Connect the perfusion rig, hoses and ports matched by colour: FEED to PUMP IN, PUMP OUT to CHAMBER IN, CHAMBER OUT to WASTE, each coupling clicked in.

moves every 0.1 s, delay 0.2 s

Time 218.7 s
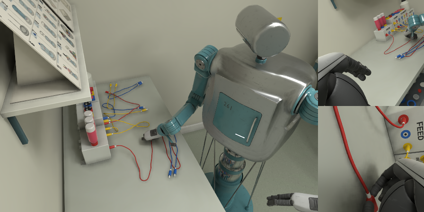C539 R490743473493585552401500486003t518534606i519558607m507544572e558698512 L608681344491592537598515487096t515512623i521394624m504394625e697624353

R500487500i501495498m500500497
Rt500504498m500500497
Rm500500497
hold
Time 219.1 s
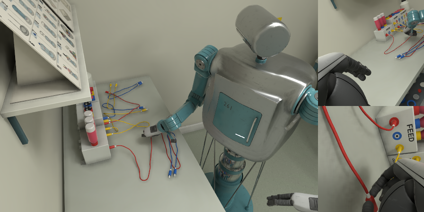C539 R490736473493585552401500486002t518534606i518558608m507544569e558698512 L608681344491592537598515487096t515512623i521394624m504394625e697624353

Rm500500497
R498499500500497500500
R495497499499491501500
R491494499497481501500m500501498
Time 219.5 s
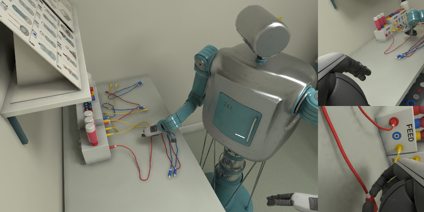C539 R490736473492585553401500485002t518534606i518558608m507544564e557698513 L608681344491592537598515487096t515512623i521394624m504394625e697624353

R487491498496471500500
R483489498496463500500t500505498e475470555
R481488498496459499500t500506497i501494496e465458560
R481487497495458498500t500507497i501493496e458448557
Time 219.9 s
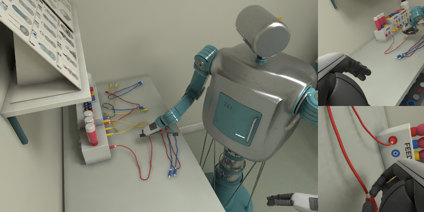C539 R483733472473587542414498449003t518534606i518558608m507545562e552690529 L609681344491592537598515487096t515512623i521394624m504394625e697624353

R482487497495460498500t501508496i502492495e453440548
R484489497496466498500t501509496i502491495
R488492498497475498500t501510495i502490494
R493495499498485499500t501509496i501491495
